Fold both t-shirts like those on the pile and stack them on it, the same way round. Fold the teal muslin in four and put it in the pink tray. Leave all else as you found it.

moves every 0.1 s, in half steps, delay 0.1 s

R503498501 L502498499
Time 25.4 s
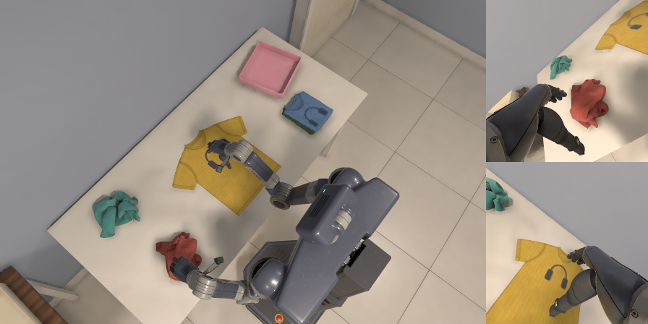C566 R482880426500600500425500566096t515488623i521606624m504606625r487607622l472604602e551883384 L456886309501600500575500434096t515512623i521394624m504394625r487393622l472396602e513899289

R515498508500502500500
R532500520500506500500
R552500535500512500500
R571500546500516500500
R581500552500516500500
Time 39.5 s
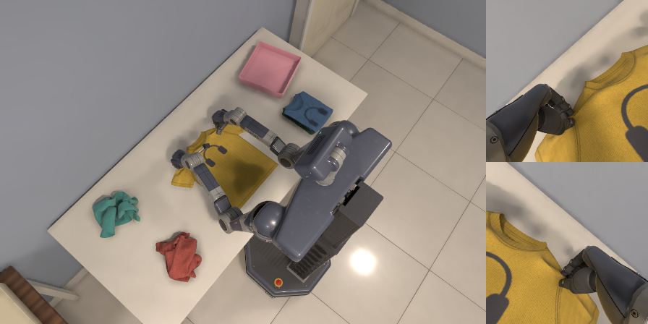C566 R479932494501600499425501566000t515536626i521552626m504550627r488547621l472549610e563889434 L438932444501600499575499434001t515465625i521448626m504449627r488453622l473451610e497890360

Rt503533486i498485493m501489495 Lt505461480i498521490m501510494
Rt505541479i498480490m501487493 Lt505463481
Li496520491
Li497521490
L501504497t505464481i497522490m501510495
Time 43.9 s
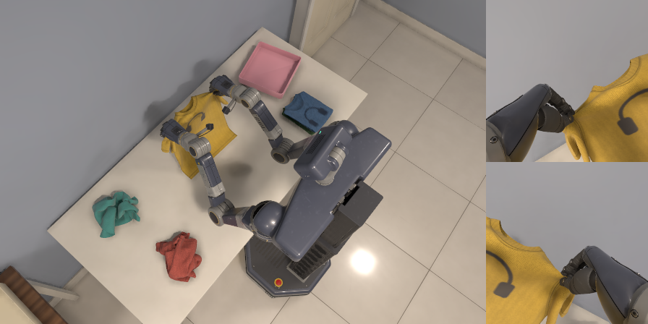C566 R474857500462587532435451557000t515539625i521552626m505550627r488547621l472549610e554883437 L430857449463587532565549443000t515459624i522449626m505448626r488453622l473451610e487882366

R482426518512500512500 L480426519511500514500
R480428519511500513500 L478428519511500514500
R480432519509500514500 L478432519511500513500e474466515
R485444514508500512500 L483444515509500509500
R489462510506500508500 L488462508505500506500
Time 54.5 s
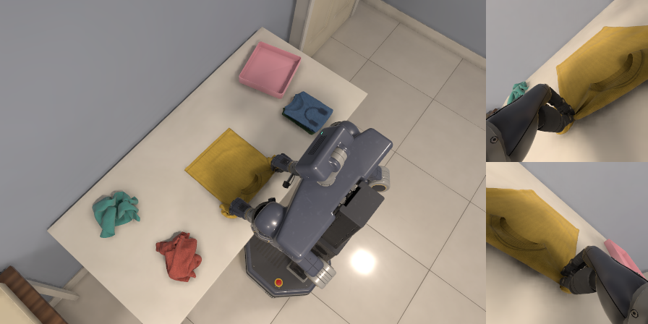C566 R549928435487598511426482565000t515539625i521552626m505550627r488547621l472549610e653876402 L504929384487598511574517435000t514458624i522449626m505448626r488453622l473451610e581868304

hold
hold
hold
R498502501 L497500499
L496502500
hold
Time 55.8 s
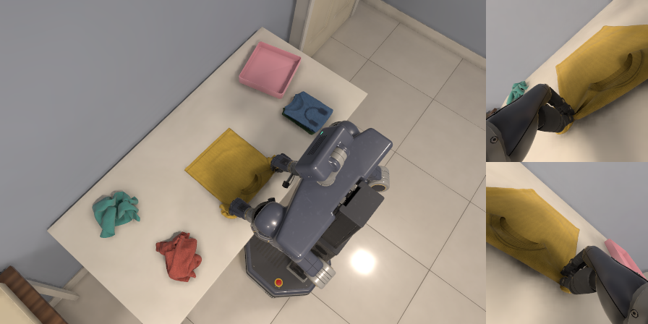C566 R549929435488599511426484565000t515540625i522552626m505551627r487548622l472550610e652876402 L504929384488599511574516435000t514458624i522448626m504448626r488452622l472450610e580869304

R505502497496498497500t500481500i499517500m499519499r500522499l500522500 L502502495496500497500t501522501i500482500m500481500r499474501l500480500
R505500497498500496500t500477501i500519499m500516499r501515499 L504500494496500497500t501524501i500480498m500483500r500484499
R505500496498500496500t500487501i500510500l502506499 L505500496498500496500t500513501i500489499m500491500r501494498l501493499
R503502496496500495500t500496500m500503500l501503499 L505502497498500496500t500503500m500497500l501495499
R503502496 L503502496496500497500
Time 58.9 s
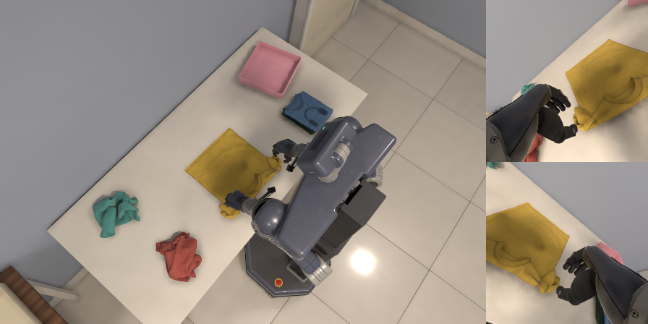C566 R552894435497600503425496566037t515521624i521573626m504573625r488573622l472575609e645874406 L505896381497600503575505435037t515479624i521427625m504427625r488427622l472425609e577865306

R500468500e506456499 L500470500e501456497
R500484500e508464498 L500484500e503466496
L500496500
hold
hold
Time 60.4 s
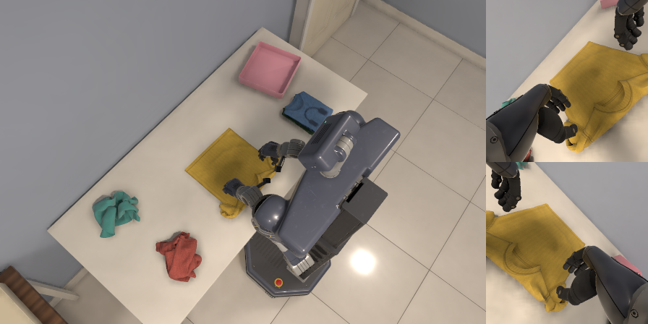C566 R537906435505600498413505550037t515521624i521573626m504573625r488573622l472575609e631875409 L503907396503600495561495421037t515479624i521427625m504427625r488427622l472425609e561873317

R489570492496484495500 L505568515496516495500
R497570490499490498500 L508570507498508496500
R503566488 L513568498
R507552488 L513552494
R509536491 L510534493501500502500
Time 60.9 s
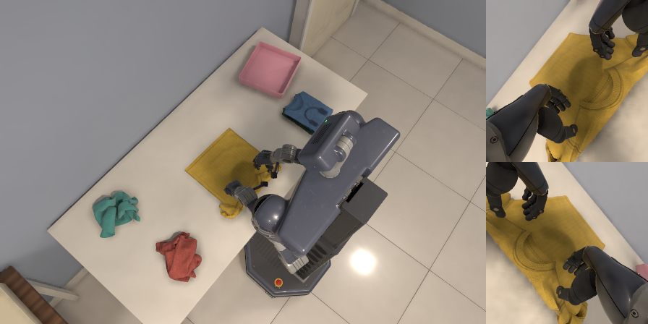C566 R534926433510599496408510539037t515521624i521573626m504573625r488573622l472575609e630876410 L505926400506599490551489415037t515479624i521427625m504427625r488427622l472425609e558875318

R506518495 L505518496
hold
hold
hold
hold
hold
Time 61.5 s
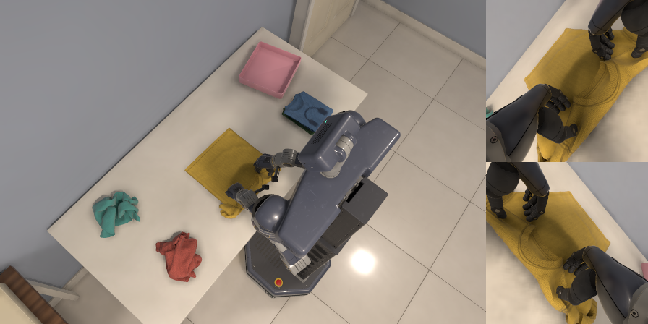C566 R536931432509600496409510539037t515521624i521573626m504573625r488573622l472575609e632875409 L506931399505599491551489414037t515479624i521427625m504427625r488427622l472425609e559874317

L502498499
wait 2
Rt500504500i500495500m500496500r500496500l500496500 Lt500495500i500503500m500504500r500504500l500505500
R501498497t500505500i500494500m500495500r500495500l500495500 L502500499t500494500i500504500m500505500r500505500
Ri500494500m500495500r500495500l500495500 L503498496t500494500i500504500m500505500r500505500l500505500
Rt500504500i500494500m500495500r500495500l500495500 Lt500495500i500504500m500505500r500505500l501505500
R502500499t500504500i500494500m500495500r500495500l500495500 Lt500496500i500504500m500505500r500505500l501505500
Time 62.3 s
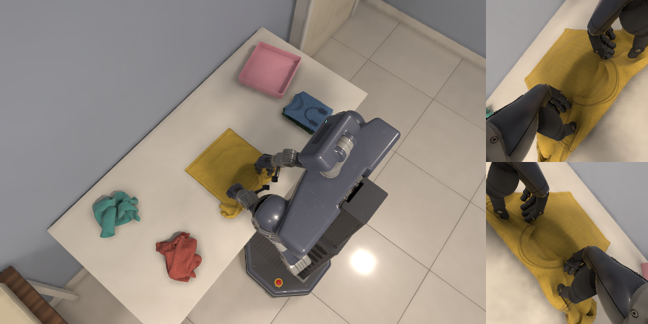C566 R536930431509600496409510539026t515526624i521566626m504567625r488568622l472570609e632875409 L506931399505599491551489414026t515473624i521431625m504432625r488432622l472430609e559874317

Rt500504500i500494500m500495500r500495500l500495500 L500500500t500496500i500504500m500505500r500505500l500505500
Rt500504500i500494500m500495500r500495500l500495500 Lt500496500i500504500m500505500r500505500l500505500
Rt500504500i500494500m500495500r500495500l500495500 Lt500496500i500504500m500505500r500505500l500505500
Rt500504500i500494500m500495500r500495500l500495500 Lt500496500i500504500m500505500r500505500l500505500
Rt500504500i500493500m500495500r500495500l500495500 Lt500495500i500504500m500505500r500505500l500505500
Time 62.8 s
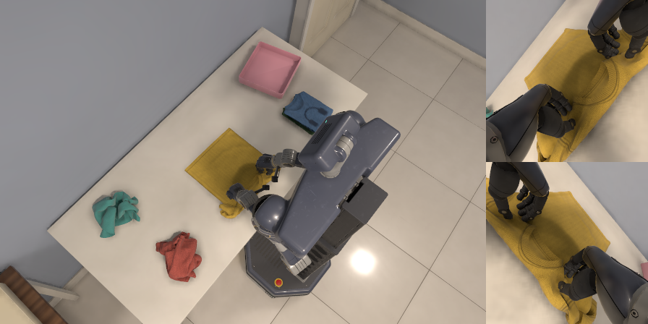C566 R536931431509600496409510539012t515532624i521557626m504559625r488560622l472562609e632875409 L506931399505599491551489414013t515467625i521437625m504440625r488440622l472439609e559874317

Rt500505500i500493499m500495500r500495500l500495500 Lt500495500i500504500m500505500r500505500l500505500
Rt499505500i500492498m500495500r500495500l500495500 Lt500495500i500504500m500506500r500505500l500505500
Rt499505500m500495500r500494500l501495500 Lt500495500i500504500m500506500r500505500l500505500
Rt500506500m500494500r500494500l501495500 Lt500495500i500505500m500506500r500505500l500505500
Rt500507500m500494500r500494500l500495500 Lt500494500i500505500m500506500r500505500l500505500
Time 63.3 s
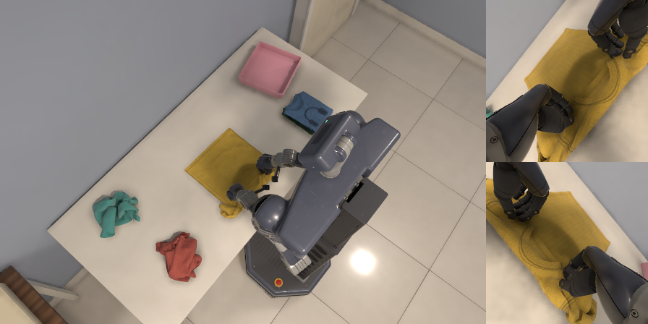C566 R536931431509600496409510539000t515536625i521550626m504552626r488551622l472554609e632875409 L506931399505599491551489414000t515460625i521444625m504449626r488448622l472447609e559874317

Rt500509499l500496500 Lt500495500i500505500r500505500
Rt501517494i499491496m500496497 Lt500495499i500505499
Rt503530487i498483493m501492495 Lt500495499i500506499
Rt505539479i497477489m501488493 Lt500496499i500503499m501502499
Lt501484494i499509497m501505497
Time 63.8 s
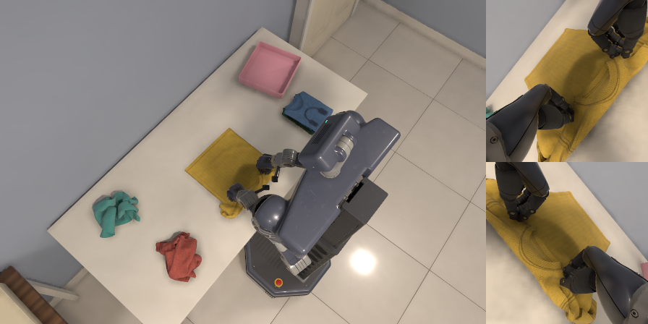C566 R536930431509600496409510539000t514539625i520551626m505549626r488547622l472549609e632875409 L506931399505599491551489414000t515458626i521448626m503452626r488453622l472451609e559874317

Lt503469487i498517493m501508495
Lt505460479i497521490m501511493
Lt506461480
L502500499
R501498497 Lt505465481i497521490
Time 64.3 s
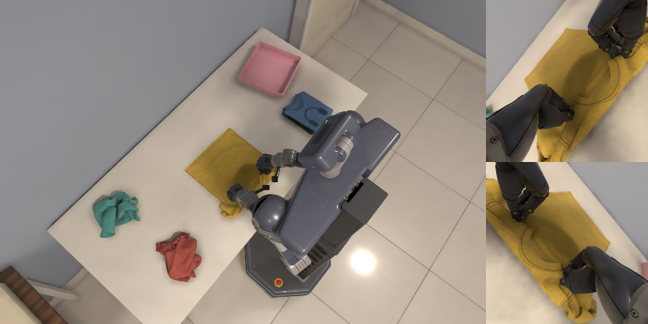C566 R536930431509600496409510539000t515540625i521550626m506549626r488547622l472549609e632875409 L506931399505599491551489414000t514453624i522449626m505453626r488453622l472451609e559874317

R503498496 L504498498t505465481
hold
R503500496 L504498498
L503500496
hold
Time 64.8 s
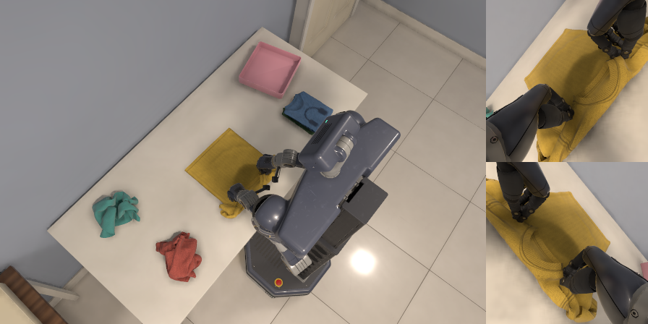C566 R536930431509600496409510539000t515540625i521550626m506549626r488547622l472549609e632875409 L507930399505599491551489414000t514453624i521448626m505453626r488453622l472451609e560873316

R503498496 L504500498
L504498498
hold
R504500498 L503500496
hold
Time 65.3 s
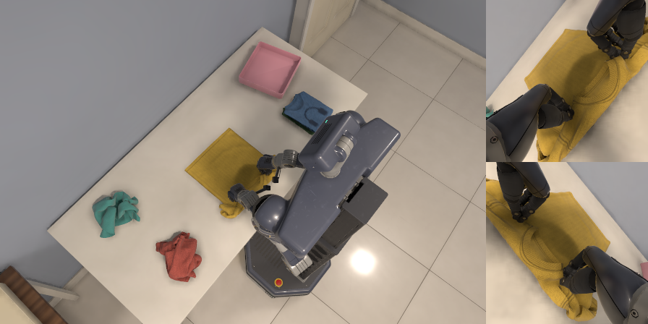C566 R536930431509600496409510539000t515540625i521550626m506549626r488547622l472549609e633875409 L507930398505599491551490414000t514453624i521448626m505453626r488453622l472451609e560873316

R501500497
hold
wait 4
R504494498 L504494498503500501500
R506488495502500504500 L506488495504500503500
R507484492502500508500 L509484491506500504500
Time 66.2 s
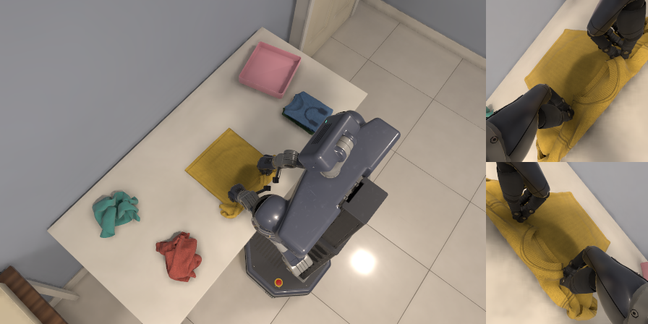C566 R537930430509600496409510539000t515540625i521550626m506549626r488547622l472549609e633874409 L508930398505600492551490414000t514453624i521448626m505453626r488453622l472451609e561872315

R510480493502500508500 L511480490507500505500
R512478492503500507500 L511478490507500505500
R511480490504500509500 L509480491506500504500
R507484492503500507500 L507484492506500504500e520482490
R505488496502500504500 L504488494t500504500i500501500m499496500r500496500l501496500
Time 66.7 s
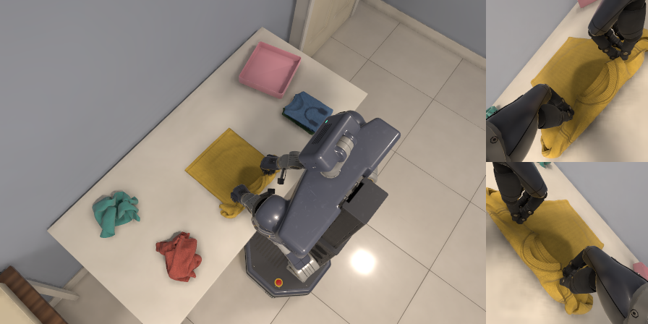C566 R539925428502600499408502539000t515540625i521550626m506549626r488547622l472549609e640870408 L510925396501600497551497414000t514453624i521448626m505453626r488453622l472451609e566868311

L503494496503500501500t500505500
Lt500504499i500501500m499497500l500497500
R500500500
Lt500497499i500501500
Lt501495498i500503499m500501499
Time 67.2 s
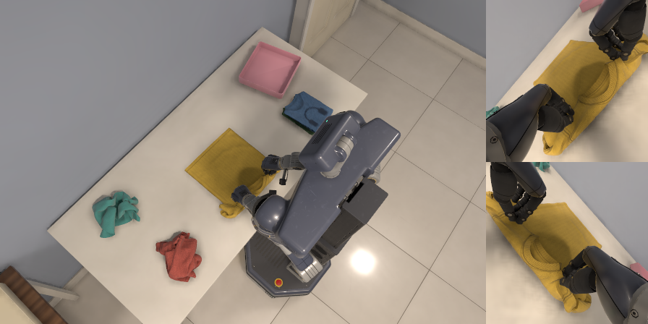C566 R540923428500600500408500539000t515540625i521550626m506549626r488547622l472549609e641869407 L511923395500600500551500414000t514459624i522448626m504449626r488450622l472447609e568866310

R502498499501500502500 Li500503499r500499500
R505494496 L496494500t501502500i500496501m500496501r499494500l499495501
R507490492502500504500 L489486501t501514501i501487502m499490501r500487501l499488501
R514488487503500507500e526480499 L483478502t500521501i501479501m500480501r500483500l501484500
R520488481503500510500 L479474502t500518500i500481500r501488499l501488500
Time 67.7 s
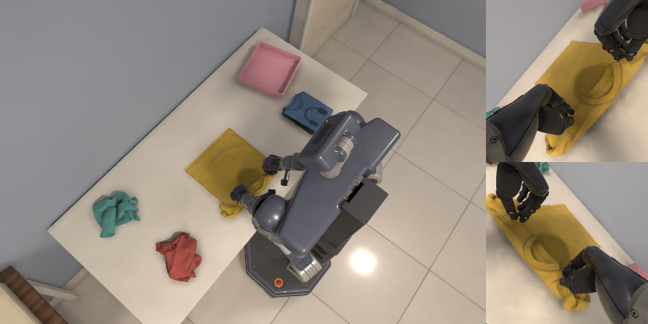C566 R541922427498600501408498539000t515540625i521550626m506549626r488547622l472549609e643868407 L509921395500600500551500414007t514465624i522444627m503442626r487440622l471439610e567866310

R524494480503500510500 L474472501i499487498m501489499r500491499l501492499
R525502479503500507500 L473474500i499494498r500494500l500493499
R527508478503500507500 L475476499t501501500i499499499
R527514478504500509500 L476480496t501500500l500497500
R524518477503500507500 L480482496
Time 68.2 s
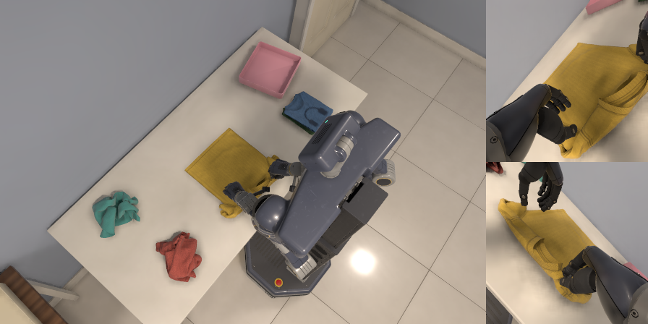C566 R547922421490599505409489539000t515540625i521550626m506549626r488547622l472549609e652859402 L502914396500600500551500414037t515479624i521427626m504428625r488427622l472425609e563870313

R524520477503500505500 L486486498
R522524481501500506500 L488490499
R521526483500500504500 L491492500
R516522488501500502500 L496494500
R510516493501500502500
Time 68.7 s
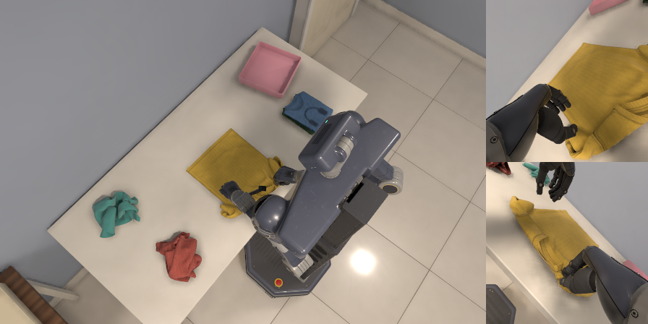C566 R553928416485599506409483539000t515540625i521550626m506549626r488547622l472549609e655851390 L499911395500600500551500414036t515479624i521428626m504428625r488427622l472425609e561872315

R505510496
R502504499 L500500500
hold
hold
hold
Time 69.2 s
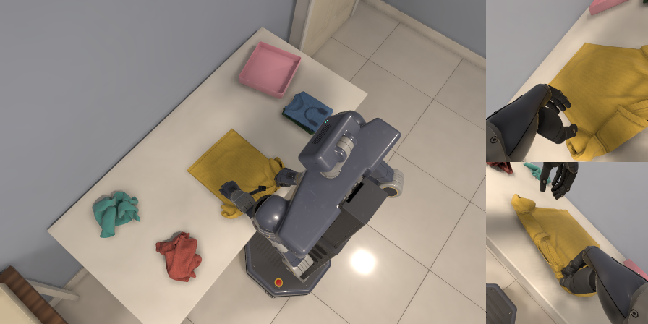C566 R554930415484599507409483539000t515540625i521550626m506549626r488547622l472549609e654849387 L499911395500600500551500414036t515479624i521428626m504428625r488427622l472425609e561872315

hold
R498500501
hold
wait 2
R500502500498500496500t504534483i498481491m499490494r500502500l500501500
R500504500497500493500t502517492i499497498m498500497r500507500l499507500
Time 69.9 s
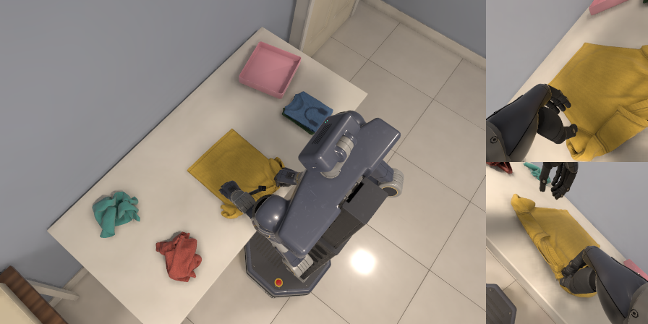C566 R553930415485599507409483539000t515540625i521550626m506549626r488547622l472549609e654850387 L499911395500600500551500414036t515479624i521428626m504428625r488427622l472425609e561872315

R502504499496500491500t500497498i500509500m498511500r500516500l499513500
R502502499497500490500t500489500i500513500m499516501r500513500l500515500
R502502499497500490500t500486500i500513499m499514500r500507499l500509500
R503502496496500491500t500490500i500508499m499506499r500505500l501506500
R507500497496500491500t500497500i500502500r500504500
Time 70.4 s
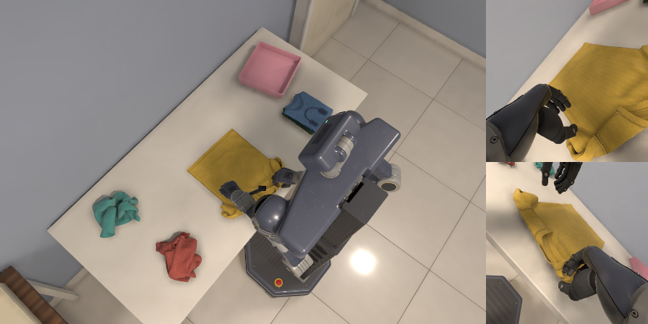C566 R554931415493600503408492539021t515530624i521565625m504565626r488561621l472565609e654853394 L499911395500600500551500414036t515479624i521428626m504428625r488427622l472425609e561872315

R511500495496500491500m500499500
R516500492497500490500
R518500491497500490500e506498513
R519500489496500491500
R520500490497500493500
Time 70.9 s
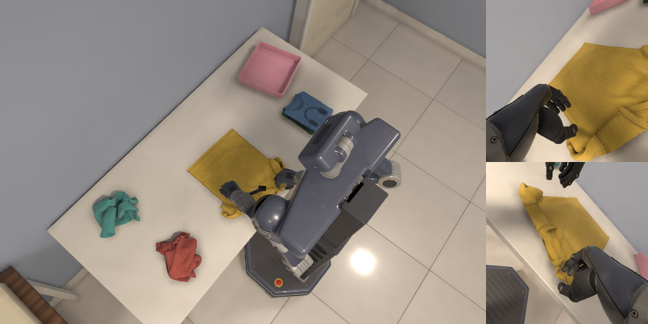C566 R558931413502600499408502539022t515528624i521565626m504565625r488565622l473567609e655854398 L499911395500600500551500414036t515479624i521428626m504428625r488427622l472425609e561872315

R514500493
R505500496499500498500
hold
R500500500
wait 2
R502484504499502498500t500496500i500504500m500504500r500504500l500505500
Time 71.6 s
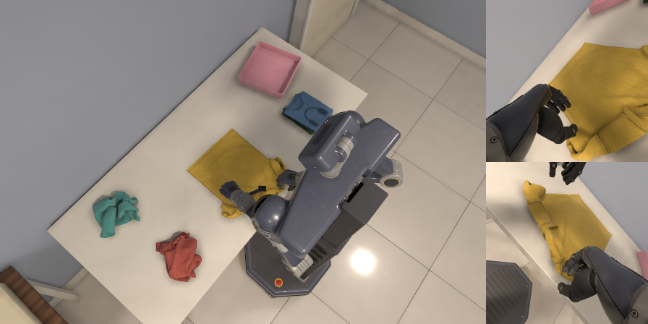C566 R561931412505600498408505539022t515528624i521565626m504565625r488565622l473567609e656853398 L499911395500600500551500414036t515479624i521428626m504428625r488427622l472425609e561872315

R503464507499506498500t500493500i500507500m500508500r500508500l500508500
R505448515500512500500
R507440528502516499500t500496500
R504442540503516501500
R501448548502516504500
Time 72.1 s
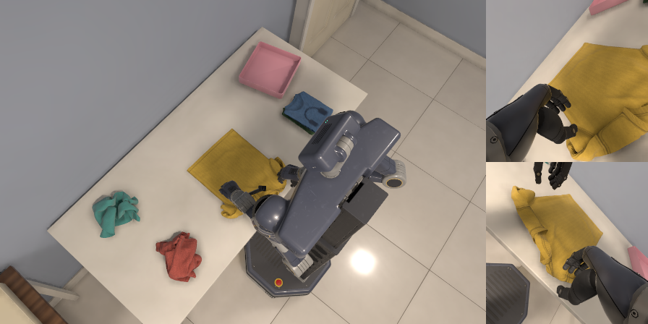C566 R562920415505600497412506547035t515522624i521572626m504572625r488573622l472575609e658849396 L499911395500600500551500414036t515479624i521428626m504428625r488427622l472425609e561872315

R497454555502516504500
R493460559502514504500
R491468564502512504500
R490474567503512501500
R490480567503512501500
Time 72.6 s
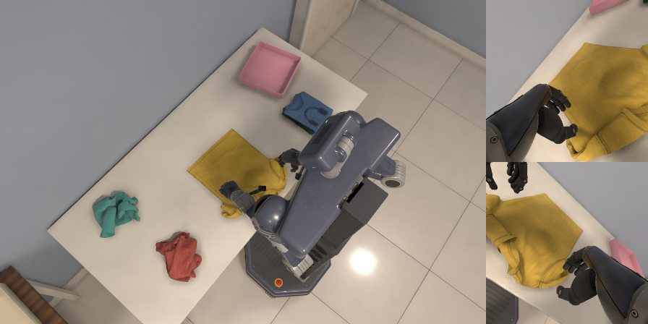C566 R561908431501600498419502559036t515521624i521572626m504573625r488573622l472575609e657851397 L499911395500600500551500414036t515479624i521428626m504428625r488427622l472425609e561872315

R489484565502510504500
R490490554501508502500
R493496537502506499500
R498498519
hold
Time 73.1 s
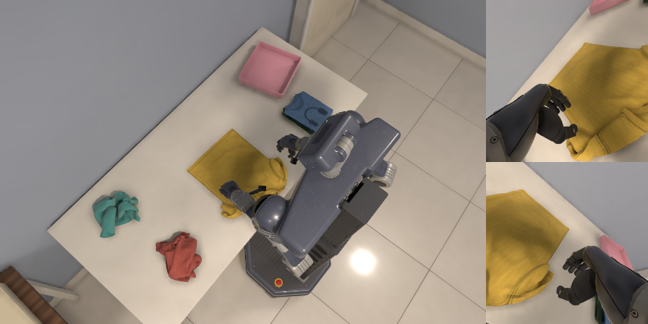C566 R559905447500600499424501565036t515521624i521572626m504573625r488573622l472575609e651860401 L499911396500600500551500414036t515479624i521428626m504428625r488427622l472425609e561872315

hold
hold
hold
L512502503499498498500
L527504509496496497500
L539510512494496496500
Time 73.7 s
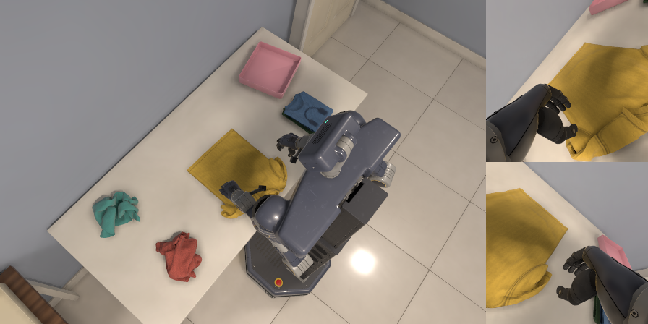C566 R559905447500600500425500566036t515521624i521572626m504573625r488573622l472575609e651860401 L500911396500600500551499414036t515479624i521428626m504428625r488427622l472425609e561872315

L549518514493494495500
L552524515493492495500
L548530512490492494500
L545534510490492494500
L538540506493492495500
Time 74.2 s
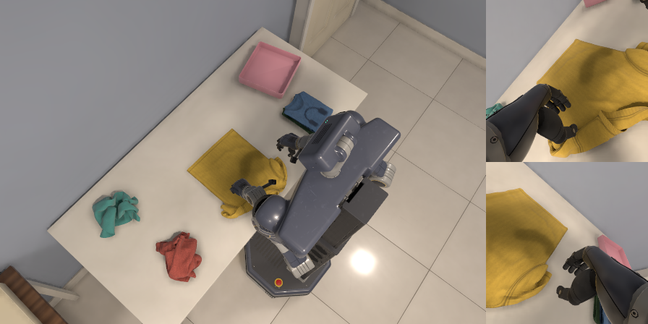C566 R559905447500600500425500566036t515521624i521572626m504573625r488573622l472575609e651860401 L512917399505600492556491418036t515479624i521428626m504428625r488427622l472425609e562871314

L532548502496496495500
L524550499
L517540498500500500500
L510528497
L504514498
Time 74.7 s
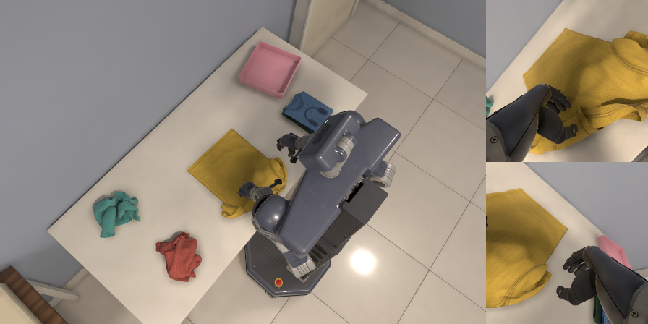C566 R559905447500600500425500566036t515521624i521572626m504573625r488573622l472575609e651860401 L520929400508599488559486421036t515479624i521428626m504428625r488427622l472425609e563870313

hold
L499500498
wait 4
L498500501
hold
hold
